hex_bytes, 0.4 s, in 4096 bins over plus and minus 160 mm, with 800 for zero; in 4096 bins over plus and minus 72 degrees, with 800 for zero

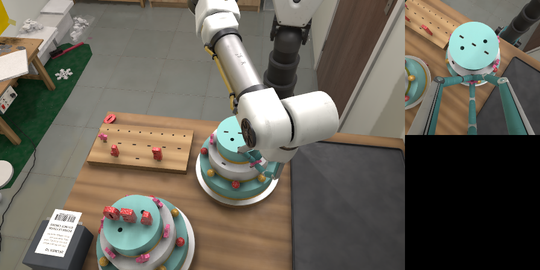R 105 643 407, -15 93 33, 98 18 -6, 2, tips 0 -6 198, 4 2 198, -11 5 198. Base. Camera 1638, -3 79 61, 100 4 0

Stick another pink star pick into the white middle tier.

8297F0838800800800FFF800800800800800800800800800800800800
